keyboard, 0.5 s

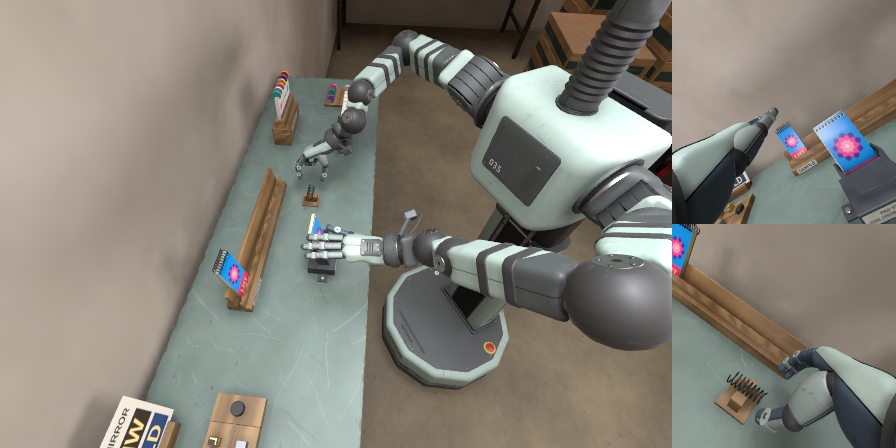R -74 688 695, -13 94 -32, -99 -10 11, 52, tips 12 7 104, 20 72 105, 6 71 105, -8 34 55. L 5 600 375, -49 83 26, 87 49 8, 25, tips 47 -87 62, 22 -120 81, 3 -129 86, -15 -122 82. Base. Camera 758, 0 80 60, 100 0 0

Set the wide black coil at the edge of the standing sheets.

R> a3 f24 s13 x18 thumb 0 6 0 index 0 -6 0 middle 0 -7 0
